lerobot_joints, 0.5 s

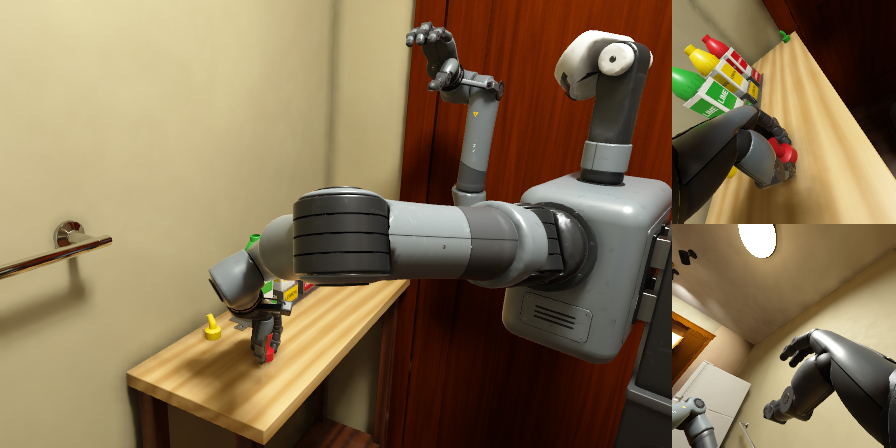R joints 57 8 11 127 93 -68 11, 369 19 572, -19 93 -32, 6 33 94, 68, tips 17 4 124, 27 89 125, 6 89 125, -16 89 121. L joints 66 96 -84 115 121 -35 -46, 503 306 20, 0 1 -100, -50 87 0, 24, tips 15 -29 123, 25 -68 124, 6 -70 125, -14 -64 121. Torso joints 613. Base. Camera -114 829 521, 63 -73 -28, -75 -66 4
{"right_j1.pos": 57.3, "right_j2.pos": 7.9, "right_j3.pos": 10.7, "right_j4.pos": 127.2, "right_j5.pos": 93.5, "right_j6.pos": -68.3, "right_j7.pos": 10.6, "right_grip.pos": 71, "right_thumb_x.pos": 16.7, "right_thumb_y.pos": 4.3, "right_thumb_z.pos": 123.6, "right_index_x.pos": 27.4, "right_index_y.pos": 88.9, "right_index_z.pos": 124.7, "right_middle_x.pos": 5.6, "right_middle_y.pos": 89.3, "right_middle_z.pos": 124.8, "right_ring_x.pos": -16.3, "right_ring_y.pos": 88.7, "right_ring_z.pos": 121.2, "left_j1.pos": 65.5, "left_j2.pos": 96.1, "left_j3.pos": -84.0, "left_j4.pos": 115.3, "left_j5.pos": 120.6, "left_j6.pos": -35.5, "left_j7.pos": -45.9, "left_grip.pos": 25, "left_thumb_x.pos": 15.4, "left_thumb_y.pos": -29.0, "left_thumb_z.pos": 122.6, "left_index_x.pos": 25.5, "left_index_y.pos": -68.3, "left_index_z.pos": 124.3, "left_middle_x.pos": 5.6, "left_middle_y.pos": -69.8, "left_middle_z.pos": 124.6, "left_ring_x.pos": -14.1, "left_ring_y.pos": -64.4, "left_ring_z.pos": 120.7, "t1.pos": 613.3, "forward.pos": 0.0, "left.pos": 0.0, "turn_left.pos": 0.0}

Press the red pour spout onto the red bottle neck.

{"right_j1.pos": 57.3, "right_j2.pos": 7.8, "right_j3.pos": 10.7, "right_j4.pos": 127.2, "right_j5.pos": 93.5, "right_j6.pos": -68.3, "right_j7.pos": 10.5, "right_grip.pos": 72, "right_thumb_x.pos": 16.9, "right_thumb_y.pos": 3.8, "right_thumb_z.pos": 123.6, "right_index_x.pos": 27.8, "right_index_y.pos": 88.3, "right_index_z.pos": 124.7, "right_middle_x.pos": 5.6, "right_middle_y.pos": 89.0, "right_middle_z.pos": 124.8, "right_ring_x.pos": -16.8, "right_ring_y.pos": 88.8, "right_ring_z.pos": 121.2, "left_j1.pos": 71.3, "left_j2.pos": 103.6, "left_j3.pos": -77.3, "left_j4.pos": 120.9, "left_j5.pos": 121.1, "left_j6.pos": -42.2, "left_j7.pos": -34.9, "left_grip.pos": 9, "left_thumb_x.pos": 20.7, "left_thumb_y.pos": -55.1, "left_thumb_z.pos": 112.6, "left_index_x.pos": 23.5, "left_index_y.pos": -49.2, "left_index_z.pos": 118.4, "left_middle_x.pos": 5.6, "left_middle_y.pos": -57.1, "left_middle_z.pos": 120.6, "left_ring_x.pos": -14.1, "left_ring_y.pos": -62.4, "left_ring_z.pos": 120.7, "t1.pos": 613.3, "forward.pos": 0.0, "left.pos": 0.0, "turn_left.pos": 0.0}
